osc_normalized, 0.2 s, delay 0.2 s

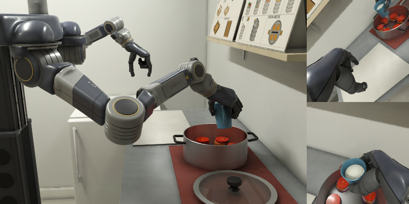R 644 -31 178, 10 49 -86, 99 -4 10, 53, tips 15 13 125, 21 82 126, 4 80 126, -12 75 122, -27 78 109. L 361 271 273, 0 0 -100, -98 18 0, 36, tips 15 -12 125, 15 -81 126, 6 -43 74, -10 -40 66, -21 -39 60. Base. Camera 358 -1072 490, 4 97 -25, 100 -5 -2

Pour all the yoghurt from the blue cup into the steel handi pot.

[-0.013, -0.131, 0.005, -0.066, -0.013, 0.021, 0.20, -0.002, 0.008, -0.005, 0.000, 0.000, 0.000, 0.000, 0.000, 0.000, 0.000, 0.000, 0.000, 0.000, 0.000, 0.000, -0.001, -0.003, 0.001, 0.000, 0.000, 0.000, 0.25, 0.000, 0.000, 0.000, 0.000, 0.000, 0.000, 0.000, 0.000, 0.000, 0.000, 0.000, 0.000, 0.000, 0.000, 0.000, 0.000, 0.000, 0.000]
